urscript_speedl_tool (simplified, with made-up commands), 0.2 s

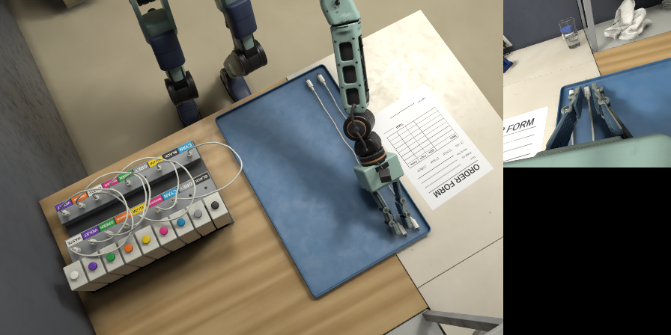R 379 1134 163, 43 46 -78, -88 0 -48, 21. Base. Camera 1160, 0 96 26, 100 0 0

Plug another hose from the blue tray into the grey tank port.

speedl(in_tool([-0.003, 0.003, 0.001, 0.00, 0.00, 0.00]), a=5)
rq_move(215)
set_base([0.000, 0.000, 0.00])
